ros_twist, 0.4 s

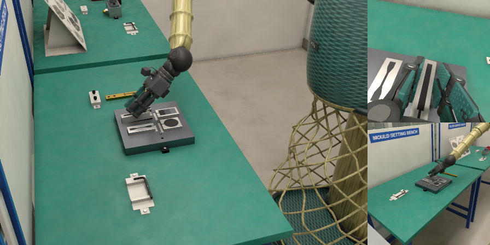R 821 -16 74, 74 18 -65, 11 -98 -16, 26. Camera 873 1239 852, -15 -82 -56, -98 18 0

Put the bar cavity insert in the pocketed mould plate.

twist: {linear: {x: -0.006, y: 0.016, z: -0.016}, angular: {x: -0.33, y: -0.14, z: 0.00}}
gripper: {position: 0.000}
